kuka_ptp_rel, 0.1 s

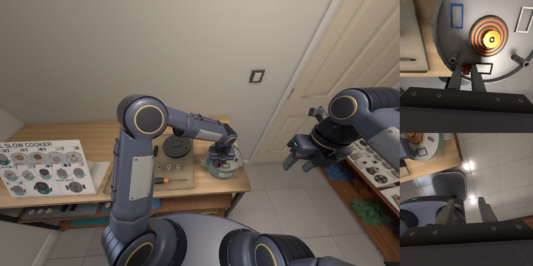R joints -6 -15 5 106 -18 92 11, 282 -264 1223, 0 0 -100, 0 -100 0, 48. L joints -31 46 9 97 -28 54 64, 402 -53 988, 0 0 -100, 9 -100 0, 18. Torso joints 580. Base. Camera 51 8 1593, 67 8 -74, 11 -99 0

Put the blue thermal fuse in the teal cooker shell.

L: PTP_REL {A1 -0.08, A2 -0.42, A3 0.13, A4 -0.12, A5 0.22, A6 0.54, A7 -0.13}
L: GRIP(26.7)
